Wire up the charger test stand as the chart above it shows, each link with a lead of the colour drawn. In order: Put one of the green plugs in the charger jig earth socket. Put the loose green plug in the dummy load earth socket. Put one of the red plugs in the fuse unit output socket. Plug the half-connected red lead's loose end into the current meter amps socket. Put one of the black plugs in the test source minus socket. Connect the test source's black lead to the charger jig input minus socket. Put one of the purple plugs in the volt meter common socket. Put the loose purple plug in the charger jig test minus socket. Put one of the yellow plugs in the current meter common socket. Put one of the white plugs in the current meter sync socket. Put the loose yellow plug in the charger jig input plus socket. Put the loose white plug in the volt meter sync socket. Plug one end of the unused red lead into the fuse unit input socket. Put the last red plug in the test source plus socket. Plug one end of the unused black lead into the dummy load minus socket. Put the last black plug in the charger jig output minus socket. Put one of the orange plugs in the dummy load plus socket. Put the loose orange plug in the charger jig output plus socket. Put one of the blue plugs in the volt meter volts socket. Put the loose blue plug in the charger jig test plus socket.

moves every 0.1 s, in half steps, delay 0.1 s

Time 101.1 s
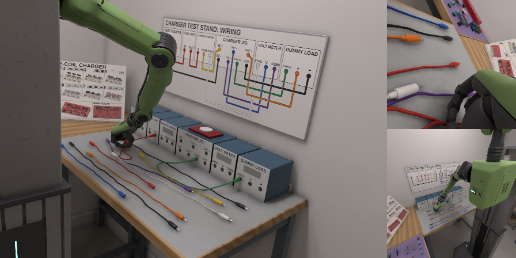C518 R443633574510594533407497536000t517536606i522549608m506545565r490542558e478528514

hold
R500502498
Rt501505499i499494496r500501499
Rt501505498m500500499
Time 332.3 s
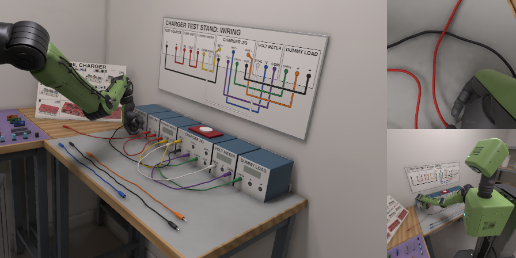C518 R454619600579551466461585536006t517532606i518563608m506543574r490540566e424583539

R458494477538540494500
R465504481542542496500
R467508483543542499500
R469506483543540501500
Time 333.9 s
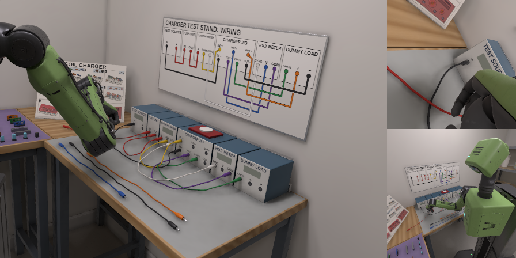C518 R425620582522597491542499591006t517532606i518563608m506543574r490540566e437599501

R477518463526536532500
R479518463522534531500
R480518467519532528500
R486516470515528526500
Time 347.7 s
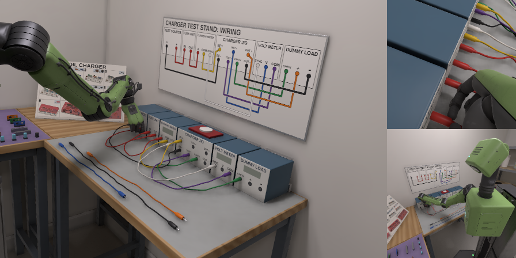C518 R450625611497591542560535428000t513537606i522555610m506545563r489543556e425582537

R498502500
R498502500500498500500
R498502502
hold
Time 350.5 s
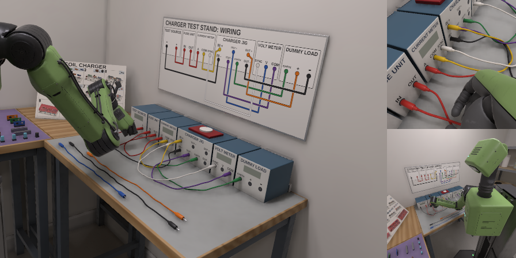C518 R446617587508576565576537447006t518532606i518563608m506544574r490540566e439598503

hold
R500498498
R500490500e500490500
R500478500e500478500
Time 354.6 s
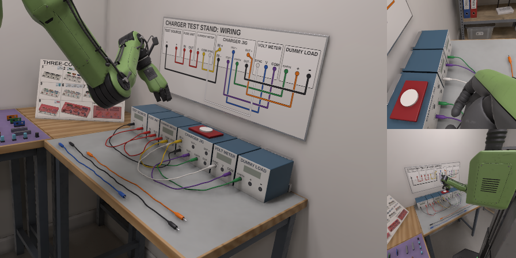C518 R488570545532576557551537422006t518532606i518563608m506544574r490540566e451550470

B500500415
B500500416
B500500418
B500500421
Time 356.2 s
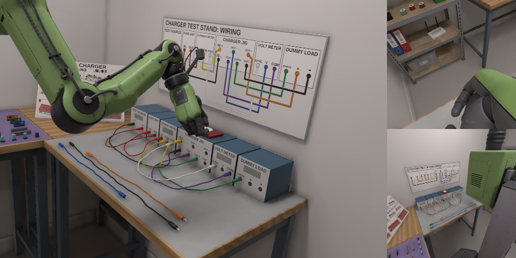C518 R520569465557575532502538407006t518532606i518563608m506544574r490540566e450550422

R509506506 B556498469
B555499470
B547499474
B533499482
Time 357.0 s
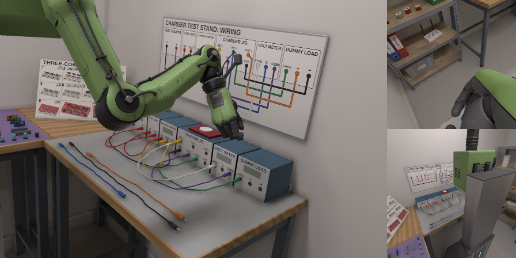C518 R540569467560576526493537408006t518532606i518563608m506544574r490540566e465550431

hold
hold
hold
hold
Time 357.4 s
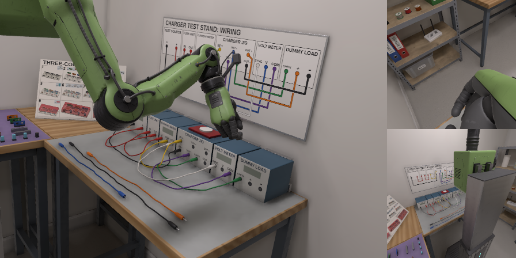C518 R541570467560576526493537408006t518532606i518563608m506544574r490540566e465550431

hold
R485528495501506506500
R473560492501514515500
R457588489500520520500
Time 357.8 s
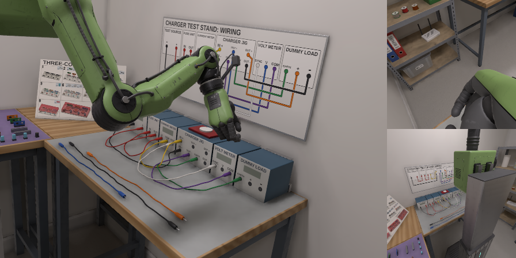C518 R538575466558578524487537408006t518532606i518563608m506544574r490540566e463551431

R448598487499522522500
R438604483499522524500
R432602482497524524500
R429598479495524523500
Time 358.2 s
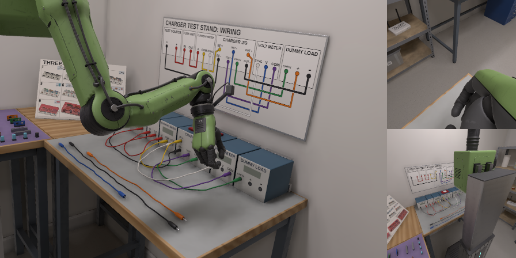C518 R526596462547587514467533412006t518532606i518563608m506544574r490540566e455556434

R424596480493524525500
R421590479493524525500
R418584481491524525500
R420574481492522521500
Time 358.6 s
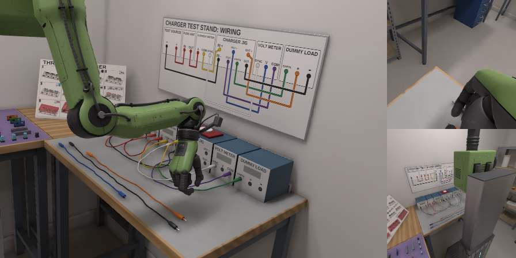C518 R509615457533594503447521418006t518532606i518563608m506544574r490540566e447560437

R428562485492518519500
R440546485492514517500
R453534490493512513500
R475518495
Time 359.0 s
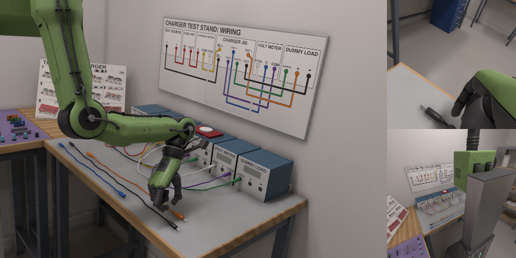C518 R496626454522597494437510423006t518532606i518563608m506544574r490540566e442562439

R490506500
R500500500500500502500
hold
hold
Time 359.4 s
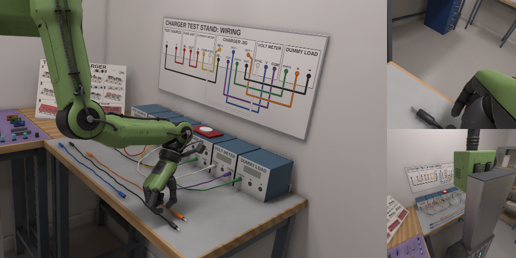C518 R494627454520598493436508424006t518532606i518563608m506544574r490540566e442562439

hold
hold
R506502493498502502500t500497500i500503500
R513506486493504503500
R523512480492506507500t500497500
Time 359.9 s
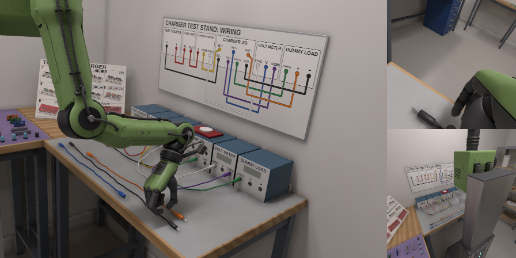C518 R496627452519598491435506424009t518530606i518565608m506544574r490540566e444561440

R525516477491506506500
R523518478492506507500
R518518481492506507500
R511516486495506505500
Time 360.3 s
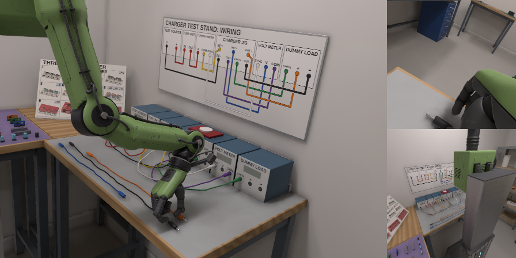C518 R500631448514598485431498427011t518529606i518565608m506544574r490540566e451560443

R508516489
R504514493
R501512496500500500500
R500508500
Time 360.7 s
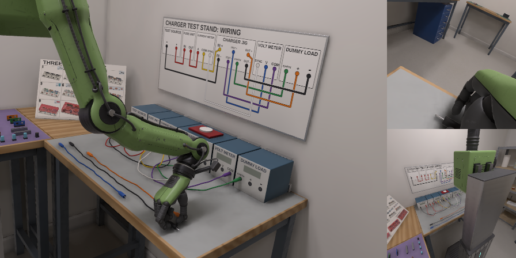C518 R501634446513598484430497428011t518529606i518565608m506544574r490540566e453559445

hold
R500500500500500500500
hold
hold
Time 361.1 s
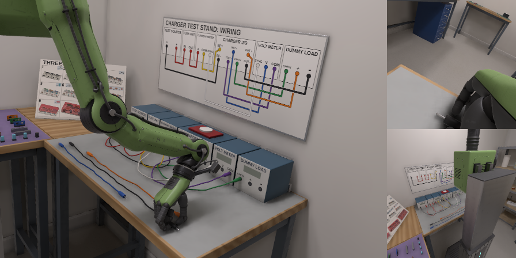C518 R501634446512598484430497429011t518529606i518565608m506544574r490540566e453559445

hold
hold
Rt500505500i501495500
hold
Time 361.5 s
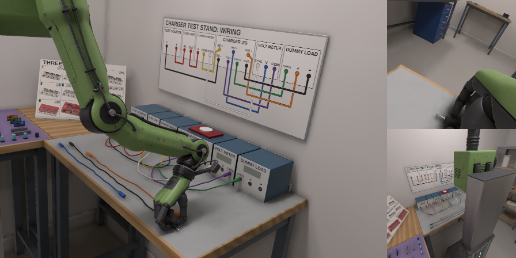C518 R501634446512598484430497429010t518529606i518565608m506544574r490540566e453559445

Ri500495500
Ri500495500
Rt500501500i500495500
Rt500501500i501494500
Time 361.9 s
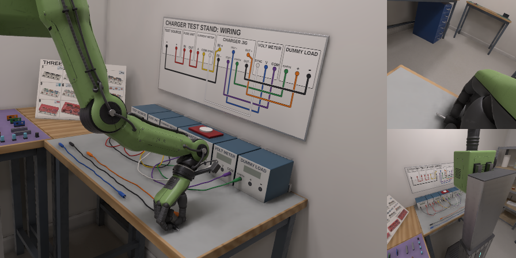C518 R501634446512598484430497429002t518534606i518558608m506544574r490540566e453559445

Rt499500500i500499499
Rt500501499i500498498m500500499r500500499
Rt501505497i501495496m500500497r500500497
Rt501507496i501493496
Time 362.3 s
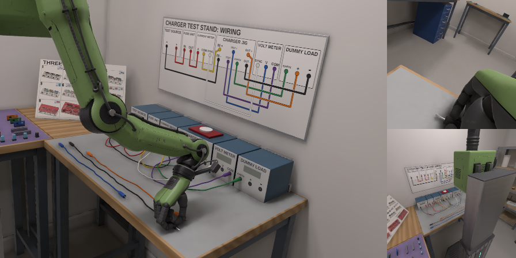C518 R501634446512598484430497429001t518534606i519556607m506544573r490540565e453559445

R496496499498502502500m500500497r500500497
R489488492495504505500t500507497i501492497m500500497r500500497
R482488486492504507500m500500497
R481502484492504507500m500500497r500500497
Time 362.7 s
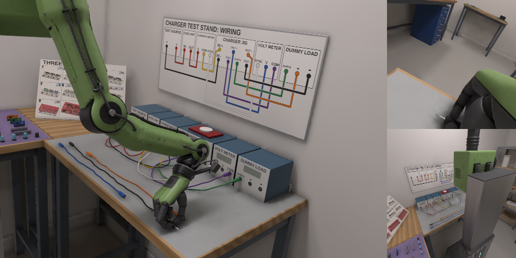C518 R499633444510598480429493430000t518534606i519556608m507544569r491540561e453559445

R484514487495504505500m500500497r500500497
hold
Rt501508496m500500497r500501498
hold
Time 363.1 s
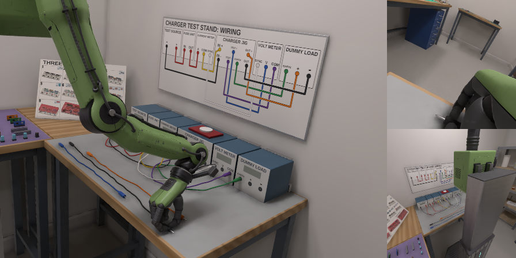C518 R497634443507597478428490432000t518535606i519555608m507544565r491541558e453559445

hold
Rt500504498i501496498
Rt500501500i500499500m500500501
Rt500499500i500501500
Rt500497501i500503500
Rt500495501i500504500
Rt500494501i499507500m500500502r500499502
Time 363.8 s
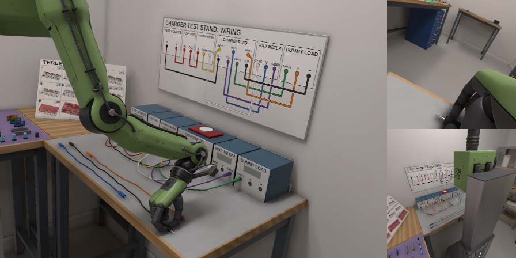C518 R497634443507597478428490431004t518532607i519558608m507544565r491541557e453559445

Rt500495501m500499505r500499505
Rt499496500m500500506r500499506
R500496502500498500500t499497500m500500506r500500505
R497486505503496495500t499497500i500500499r500500504
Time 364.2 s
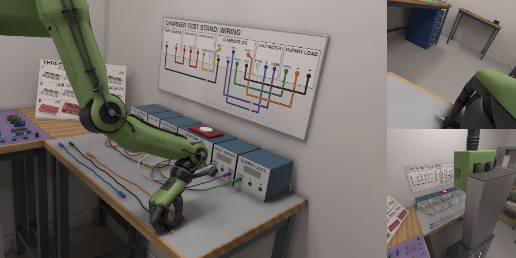C518 R497634443507597479428490431012t517527606i518564608m507544571r491540563e453559445

R489476512506492491500t500501500
R477474522510488490500t500503500m500500501
R469478530512488490500t500504500
R467484532514490491500
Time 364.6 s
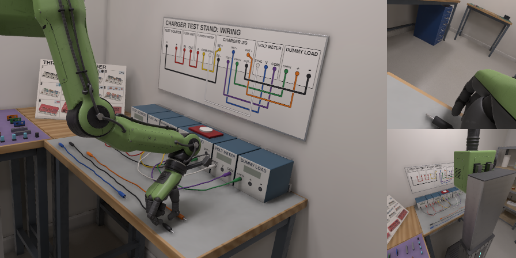C518 R494630447515598486433499426010t517529606i518564607m507543573r491540566e444561439

R474490525511492494500
R487496516507496497500
R497500505
hold
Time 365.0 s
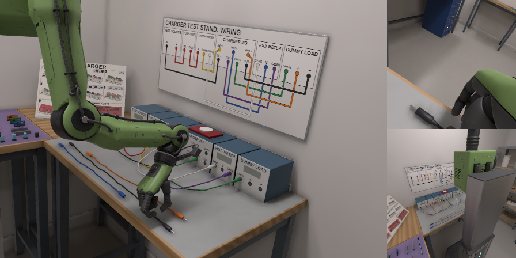C518 R490628451519598491436506424009t517530606i518564607m507543574r491540566e439562438

hold
R503504496498502502500t500499500
R508508493495504503500t500502499i500497499r499500499
R512512490492506507500t500502500i500498500r499500500
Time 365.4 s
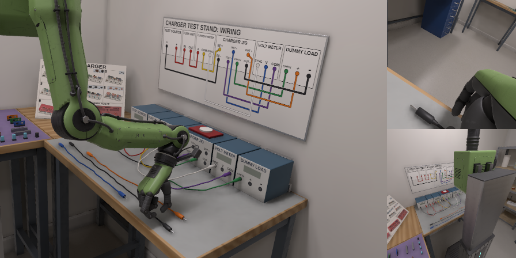C518 R491629450517598490435504424008t517530606i518563607m507543574r490540566e441562438

R514516493492508509500t500502499i500498499
R511518494494506507500t500500501i500500501r500500501
R507518495496506507500t500502499i500498499r501500500
R503516496497504505500t500500501i500500501
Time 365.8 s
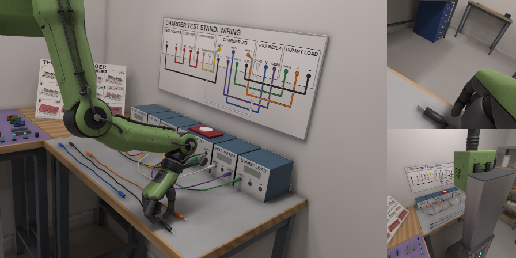C518 R493633448511598485431497428006t517532606i518562607m507543574r490540566e446561443

R500514498497504505500
R500510500497504504500
R500508500
hold
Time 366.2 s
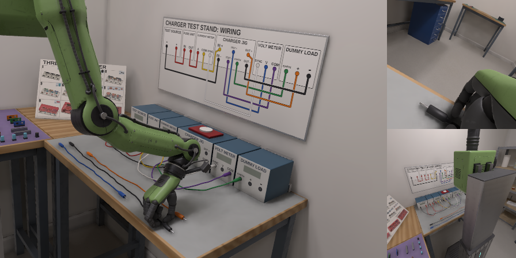C518 R493635448508598483429494430005t517533606i518562608m507543574r491540566e448561445

R498504500500500502500
Rt500498501
hold
Rt500502501i501496500
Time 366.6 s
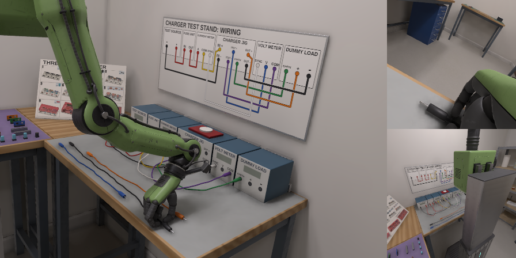C518 R493635448508598483429493430004t518533605i518562608m507543574r491540566e449561446

Rt500503501i501495500
Ri500495500
Rt499503501i500495500
Ri500495500
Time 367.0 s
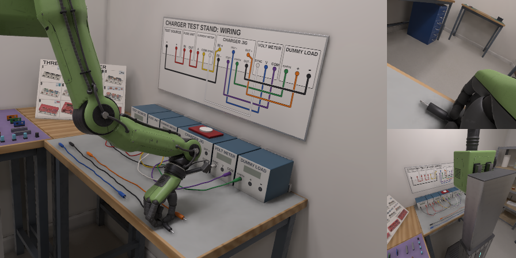C518 R493635449508598483429493430000t518536606i518556608m507544574r491540566e449561446

Ri501495500
Rt500498500i501498499
Rt500502498i501495497m500500499r499501499
Rt500506497i501493495m500500497r500500497
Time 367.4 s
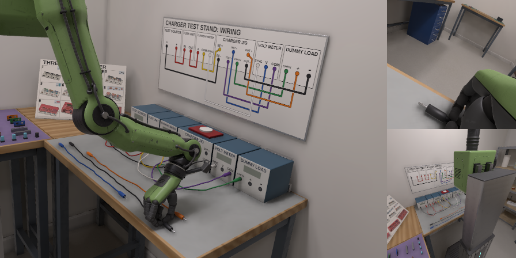C518 R493635449508598483429493430000t518536605i519553608m507544574r490540565e449561446

Rt500508497i501492495r500500497
R498500498m500500497r500500497
R499492496501498496500m500500497r500500497
R500482492504494491500t500505498i501494497m500500497r500500497
